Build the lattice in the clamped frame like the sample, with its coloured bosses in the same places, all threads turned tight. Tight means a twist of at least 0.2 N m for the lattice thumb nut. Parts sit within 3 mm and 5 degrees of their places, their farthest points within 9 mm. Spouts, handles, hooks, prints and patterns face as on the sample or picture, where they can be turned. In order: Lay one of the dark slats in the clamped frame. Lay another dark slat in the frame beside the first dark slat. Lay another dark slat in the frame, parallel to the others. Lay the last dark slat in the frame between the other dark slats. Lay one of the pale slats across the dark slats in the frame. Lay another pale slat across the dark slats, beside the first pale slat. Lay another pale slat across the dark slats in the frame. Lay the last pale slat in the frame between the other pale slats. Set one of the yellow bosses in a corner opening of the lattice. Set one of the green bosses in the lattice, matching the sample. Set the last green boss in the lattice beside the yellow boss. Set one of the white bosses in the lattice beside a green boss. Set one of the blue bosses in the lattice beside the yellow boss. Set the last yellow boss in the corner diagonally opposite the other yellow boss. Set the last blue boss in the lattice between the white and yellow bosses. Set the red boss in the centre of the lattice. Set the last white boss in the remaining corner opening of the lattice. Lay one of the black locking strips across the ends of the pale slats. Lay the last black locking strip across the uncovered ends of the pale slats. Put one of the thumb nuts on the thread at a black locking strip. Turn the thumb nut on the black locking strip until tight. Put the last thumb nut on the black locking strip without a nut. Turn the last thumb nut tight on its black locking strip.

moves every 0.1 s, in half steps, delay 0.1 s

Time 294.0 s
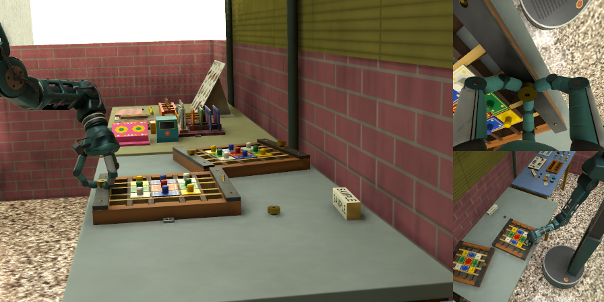C511 R420600653501600500456500590023t500479635i516509636m484509635e378524615

R499498497501596503500t500509495i487493491m514493491
R499498497502580501500t500503498i495497497m505497497
R499498497500554500500t500499500i500500501m500500501
R499498497500510500500t500499500i501500500m499500500
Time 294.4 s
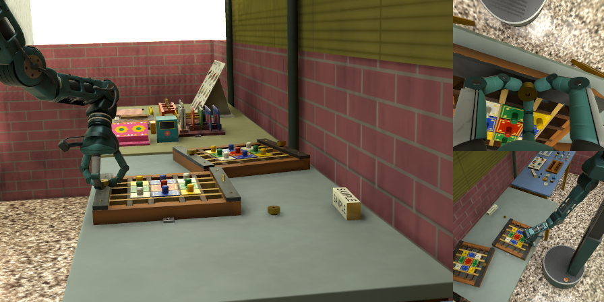C511 R420600653500600499513500599025t500478636i518510636m483510636e386519620

R498500496502466501500t500498499i501500499m499501499
R499502497502430501500t500498500i501501499m499501499
R500500500500410500500t500496500i504502499m496502499
R497500501500400500500t500497501i505503500m496503500
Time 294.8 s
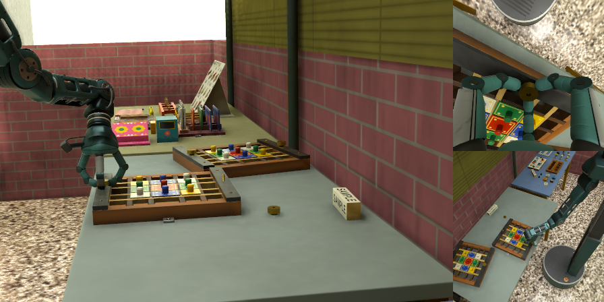C511 R420600652500600500470500596030t500476636i520511636m480511636e380522617

R497500501500398500500m496503500
R500500500501400498500i502501501m498501501
R501500498501400498500
R498500499501400498500
